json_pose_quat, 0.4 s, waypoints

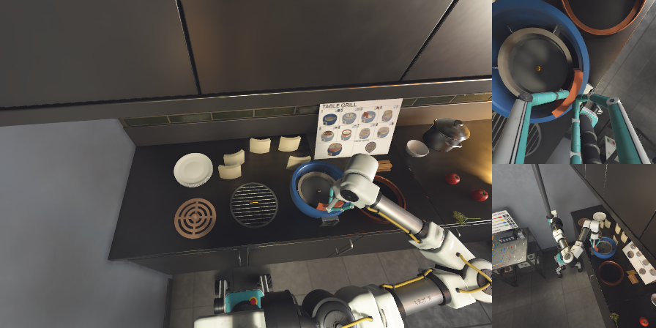R 376 -397 1038, -1 -5 -100, -100 -2 1, 8, tips 0 -18 198, 2 6 197, -3 6 196. Base. Head -6 56. Camera 87 -18 1848, 55 -5 -83, -10 -100 -1
{"arm": {"position": [0.376, -0.397, 1.038], "rotation": [0.019, 0.713, -0.701, 0.014], "gripper": 0.008, "thumb": [0.000, -0.018, 0.198], "index": [0.002, 0.006, 0.197], "middle": [-0.003, 0.006, 0.196]}, "base": [0.000, 0.000, 0.000], "head": [-0.100, 0.980]}

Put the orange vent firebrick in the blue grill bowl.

{"arm": {"position": [0.396, -0.386, 1.072], "rotation": [0.017, 0.710, -0.704, 0.018], "gripper": 0.015, "thumb": [0.000, -0.023, 0.199], "index": [0.007, 0.008, 0.198], "middle": [-0.007, 0.008, 0.197]}, "head": [-0.098, 0.978]}
